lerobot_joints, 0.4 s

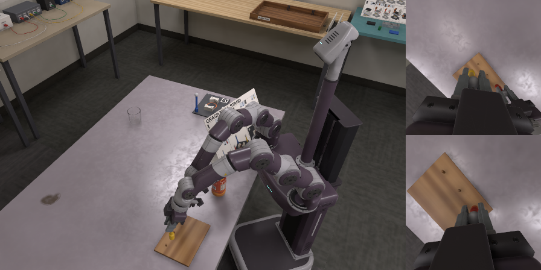R joints -24 42 19 79 -8 20 14, 558 23 86, 33 10 -94, 30 -96 0, 23. L joints -3 49 -14 87 -1 37 1, 629 157 209, 36 -2 -93, -5 -100 0, 23. Torso joints 645. Base. Camera 723 888 1341, -22 -71 -67, -96 29 1
{"right_j1.pos": -24.2, "right_j2.pos": 41.9, "right_j3.pos": 19.1, "right_j4.pos": 79.2, "right_j5.pos": -7.8, "right_j6.pos": 19.8, "right_j7.pos": 13.8, "right_grip.pos": 24, "left_j1.pos": -3.5, "left_j2.pos": 48.6, "left_j3.pos": -13.6, "left_j4.pos": 86.8, "left_j5.pos": -0.6, "left_j6.pos": 37.1, "left_j7.pos": 0.9, "left_grip.pos": 24, "t1.pos": 644.6, "forward.pos": 0.0, "left.pos": 0.0, "turn_left.pos": 0.0}

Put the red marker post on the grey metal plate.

{"right_j1.pos": -22.6, "right_j2.pos": 30.8, "right_j3.pos": 18.2, "right_j4.pos": 86.4, "right_j5.pos": -5.8, "right_j6.pos": 24.7, "right_j7.pos": 11.3, "right_grip.pos": 0, "left_j1.pos": -6.9, "left_j2.pos": 31.7, "left_j3.pos": -11.6, "left_j4.pos": 105.4, "left_j5.pos": -0.1, "left_j6.pos": 33.3, "left_j7.pos": -1.3, "left_grip.pos": 0, "t1.pos": 644.7, "forward.pos": 0.1, "left.pos": 0.1, "turn_left.pos": 0.0}
